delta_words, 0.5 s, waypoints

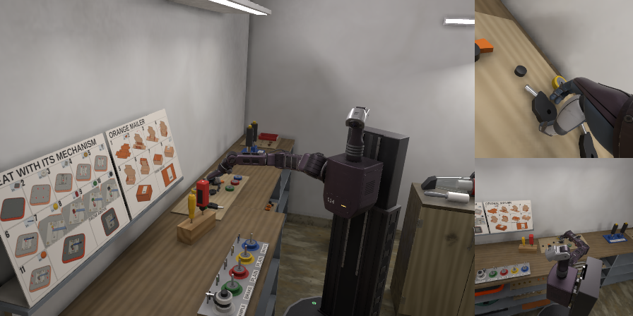R -99 786 1808, 0 100 1, -100 0 3, 45, tips 13 11 105, 20 68 106, 6 68 105, -9 34 55, -18 33 50. Base. Camera 817, 1 32 95, 100 -4 0

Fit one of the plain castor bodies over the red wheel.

R down 6 near 1 close 14t500504500i500492500m500491500r500500500l500500500
